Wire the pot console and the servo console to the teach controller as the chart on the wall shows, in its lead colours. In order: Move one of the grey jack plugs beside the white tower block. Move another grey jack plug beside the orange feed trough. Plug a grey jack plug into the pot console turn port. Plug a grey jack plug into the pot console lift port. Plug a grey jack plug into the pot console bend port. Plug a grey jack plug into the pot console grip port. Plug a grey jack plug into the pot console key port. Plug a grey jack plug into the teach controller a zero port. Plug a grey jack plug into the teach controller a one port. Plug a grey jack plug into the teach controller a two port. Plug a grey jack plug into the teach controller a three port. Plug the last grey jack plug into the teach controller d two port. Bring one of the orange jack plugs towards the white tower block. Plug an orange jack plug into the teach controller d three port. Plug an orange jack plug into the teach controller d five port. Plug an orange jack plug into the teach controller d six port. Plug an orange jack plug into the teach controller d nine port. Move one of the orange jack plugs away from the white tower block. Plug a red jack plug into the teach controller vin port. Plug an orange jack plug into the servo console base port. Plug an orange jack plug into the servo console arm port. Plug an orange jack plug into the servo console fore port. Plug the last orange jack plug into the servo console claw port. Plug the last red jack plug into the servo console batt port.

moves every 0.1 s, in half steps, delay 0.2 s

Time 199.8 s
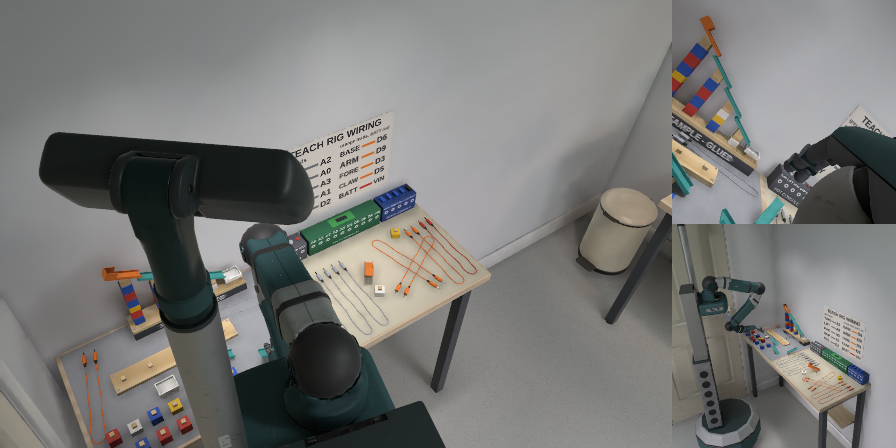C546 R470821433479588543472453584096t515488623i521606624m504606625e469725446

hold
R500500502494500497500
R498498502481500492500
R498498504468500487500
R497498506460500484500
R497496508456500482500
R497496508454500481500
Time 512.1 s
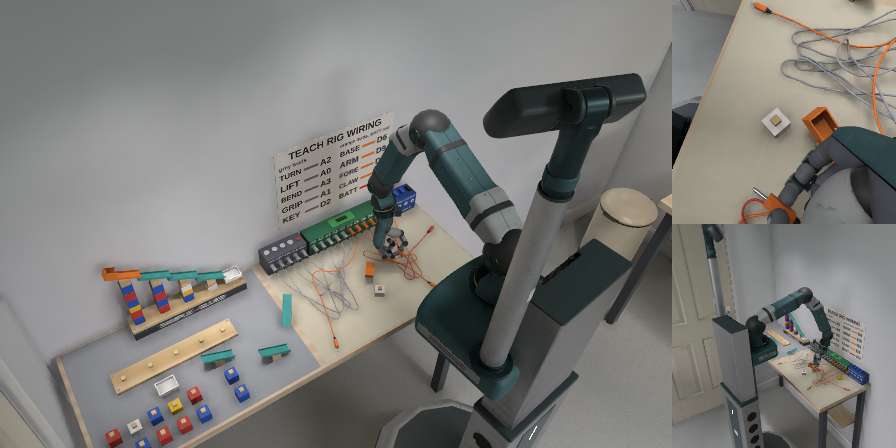C546 R557841547571566477430570485000t519535606i519556607m507545563e562711527

R497496520518552494500
R497496520515552496500
R497496520515554496500t500506497i501494496
R499496520515554497500t500505497
R501496521515554497500t500506497
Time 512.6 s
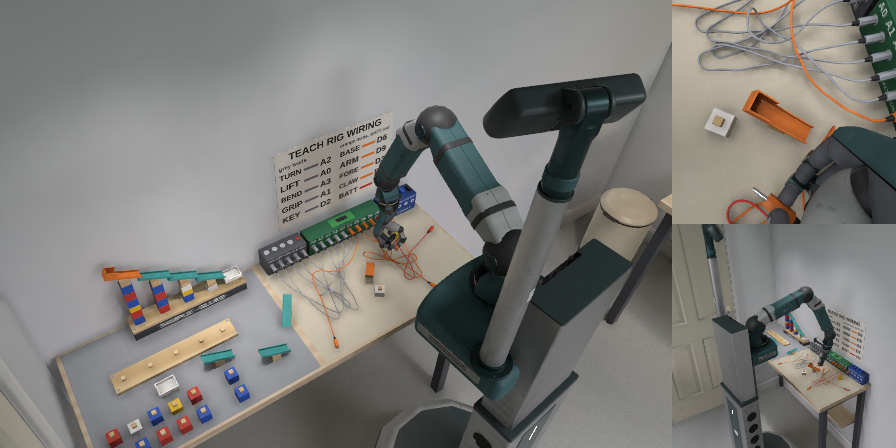C546 R556840551560567457436573525000t519535606i519556607m507545563e566709528

R503496521515554499500t501508496i502492495
R505498524515554499500t501506497i501494496
R507498524513554499500t501505498i501495497
R510496525512554501500t501506497i501494496
R512496526512554501500t500505498i501495497
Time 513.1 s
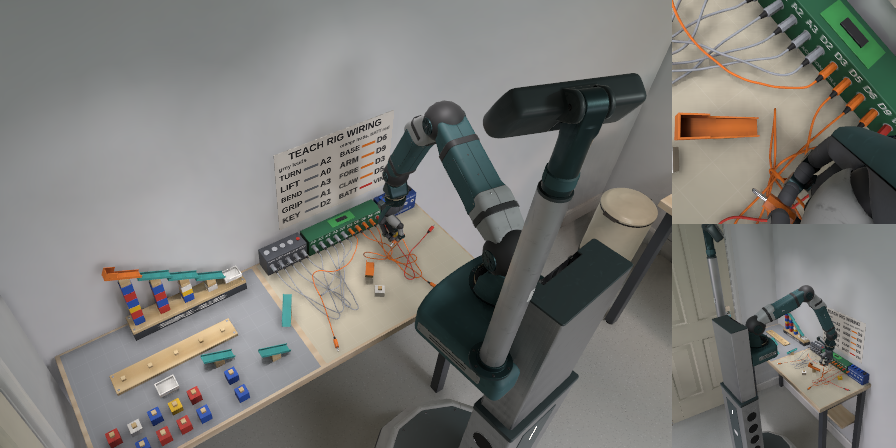C546 R556840557533574441463568564000t519535606i519556607m507545563e570706529

R516496528512554503500t500506497i501494496
R516498528512554503500t500505498i501495497
R518498529512554503500
R520498529511556505500
R520498529511556505500t501506497i501494496
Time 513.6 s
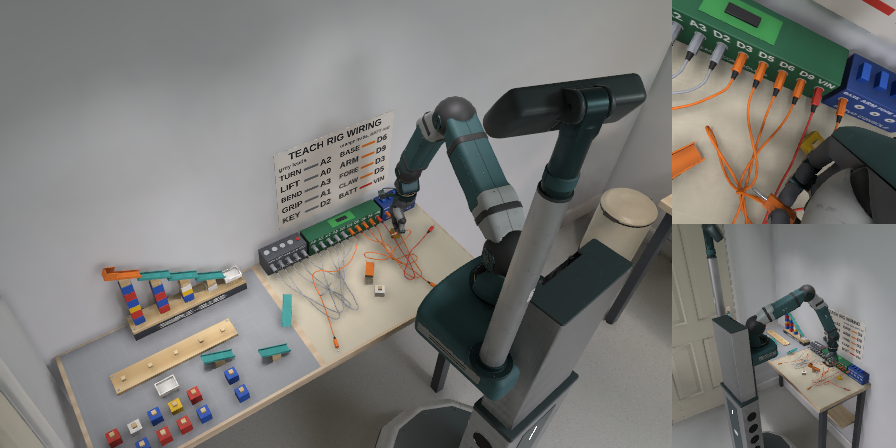C546 R559839564501580440498560580000t519535606i519556607m507545563e576704530

R520498529511554507500t501505498i501494497
R520498527511554507500t501506497i501494496
R520500527511554507500t501508496i502492495
R520502529510554509500t500506497i501494496
R517506531510554509500t501508496i502492495
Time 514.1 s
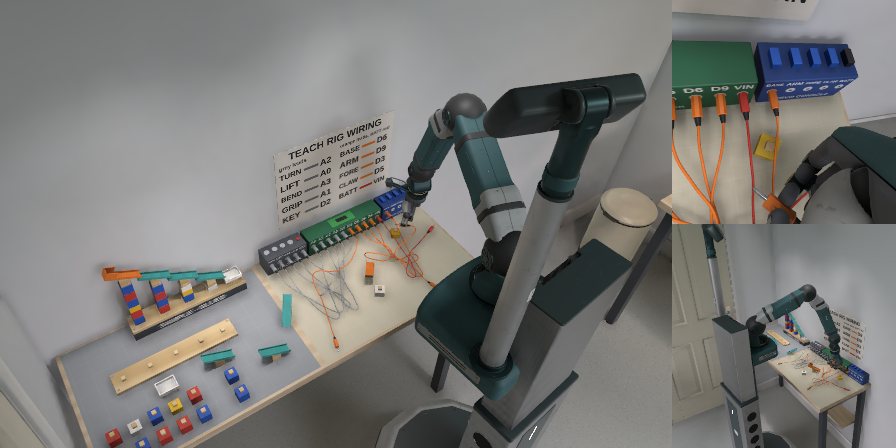C546 R563839572470584456536553577000t519535606i519556607m507545563e581702530

R516510535510552511500t501509495i502491494
R515522541510552511500t501511494i502489493
R511534548509552513500t501512494i501488492
R503550556509548513500t501514493i500486491
R498562561507538512500t502514493
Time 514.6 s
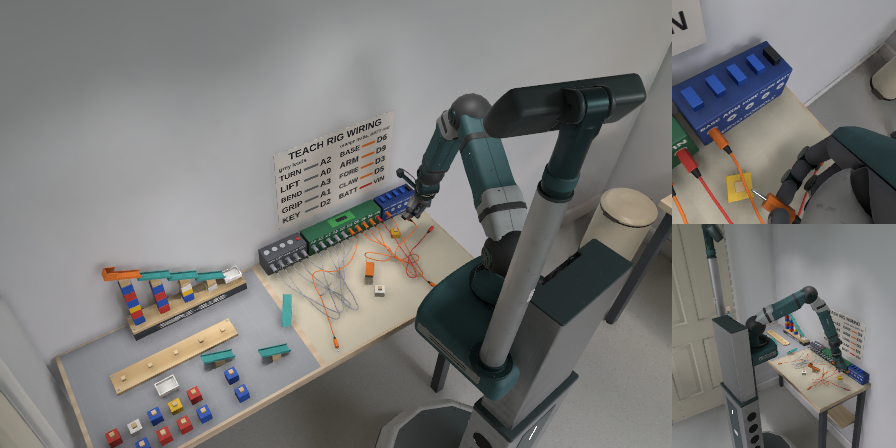C546 R565844583447583484564552557000t519535605i522556607m507545563e584707533

R491562555506524508500t502515492i501485490
R485550544
R490528524501502502500
R496510509
Rt502513493i502486491
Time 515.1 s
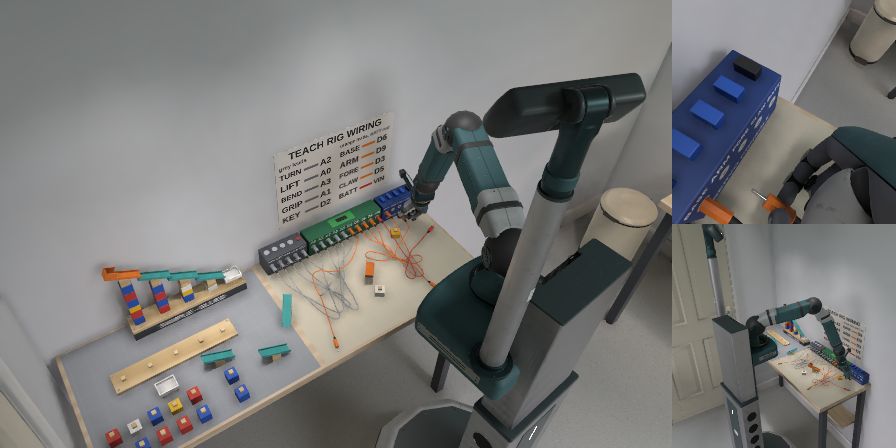C546 R563856596440580498571554546000t519536606i520556608m507545563e583723538

R502498500502500500500t502509496i501490494m500501499
Rt502506498i501492496
R500500500500500500500i501493496
Rt501507497
R500500500498498500500
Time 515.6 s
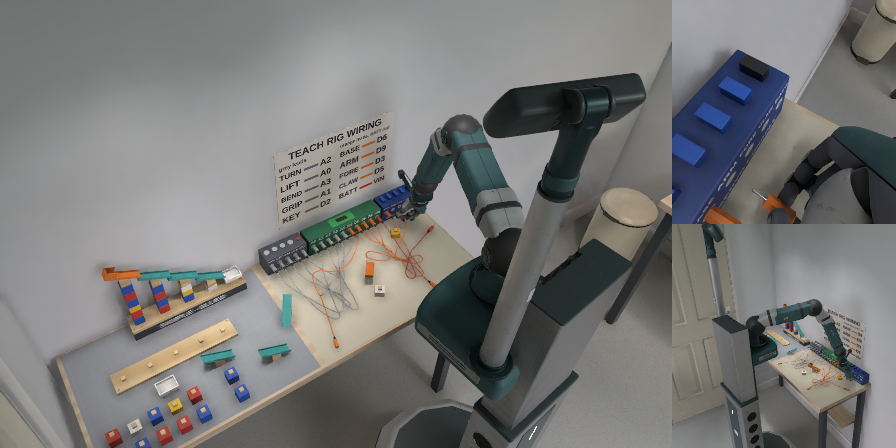C546 R563857596440580499571554546000t519535606i519555608m506546562e583723538

R498500508493490496500
R494502515487484493500
R489504520489484495500
R489502520495490497500
R489500518i502492495m500499501
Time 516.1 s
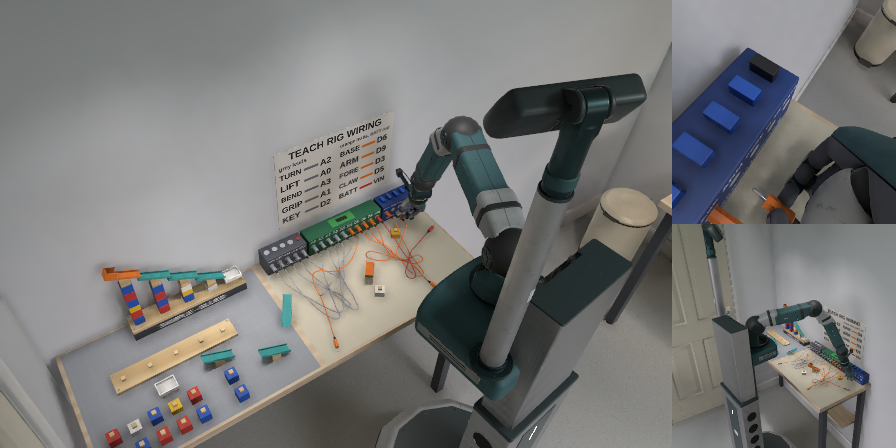C546 R562857598443581489569555548001t519535606i519555608m506546562e583726539

R490498516500498500500i501493496
hold
R497500503
Rt501509496i502492495
Rt501510495i502490494
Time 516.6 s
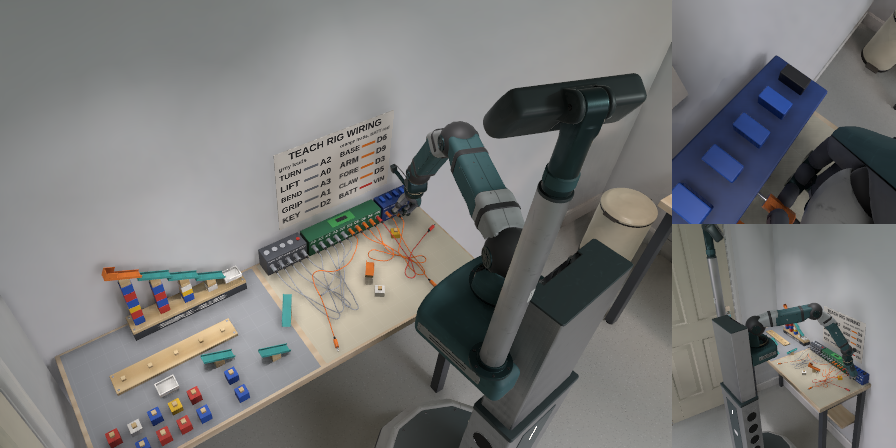C546 R560857601444582486568555549000t519535606i519555608m507545563e582729539

Rt501512494i502489493
Rt501513493i502487492
Rt501515492i502486490
Rt501515492i500484488
R497496503
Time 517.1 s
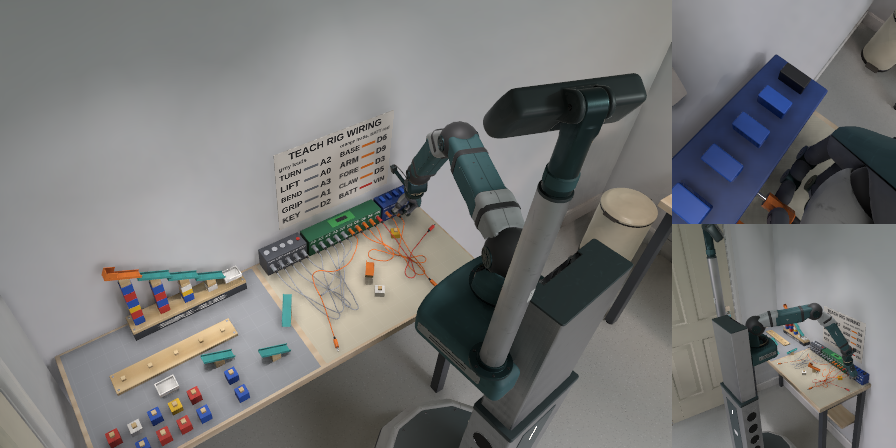C546 R560858601444582486568555549000t519536606i522556609m507545563e582729539

R494498507500502500500t503514492
R491500512i503485489
R490500516
R492500515t503515491
R492500515
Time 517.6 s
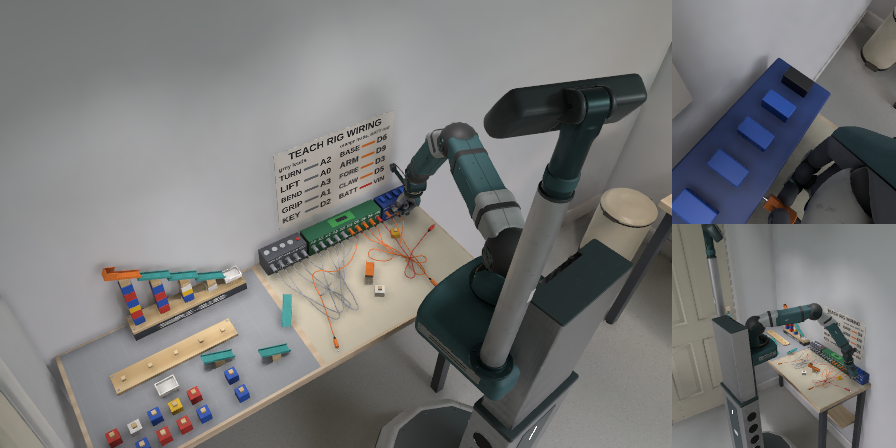C546 R559857603444582486568555548000t518536606i519556608m507545563e582730539

R493500511500500500500
hold
hold
R500500502
R503500497t502511494i502488492
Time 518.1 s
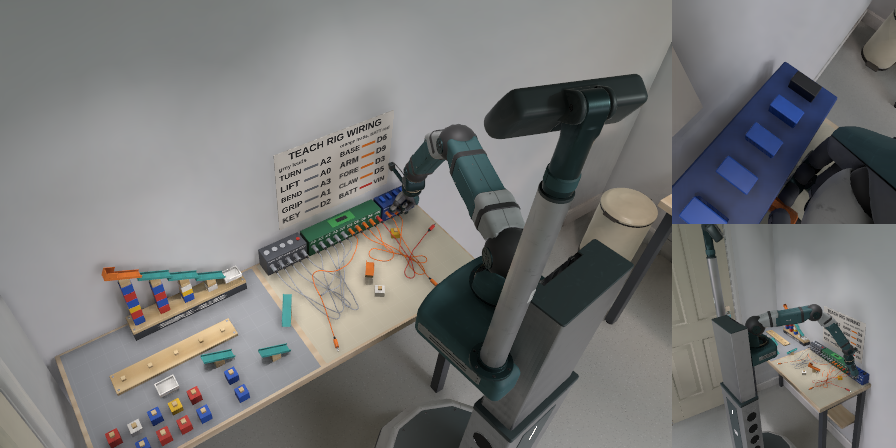C546 R558857604444581486568555548000t518536606i519556608m507545563e581731539

R503500495t501504498i501496498
R503498497t499499500i499501500
R511484498500502500500t498497500i497503499
R524470495500504500500t499494500i499505499
R536452480500504500500t499493499i499509499m500499505
